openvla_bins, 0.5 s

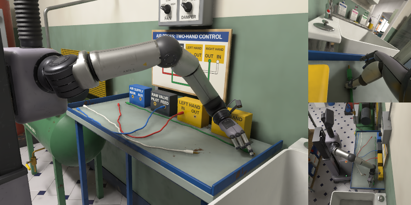R 303 154 792, 47 88 7, -1 9 -100, 52, tips 13 -4 104, 13 82 105, 6 37 62, -8 34 55. Base. Camera 386, 1 -96 -27

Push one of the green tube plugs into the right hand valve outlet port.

117 118 117 132 137 129 99 128 139 118 128 117 117 128 128 128 128 128 128 128 128 128
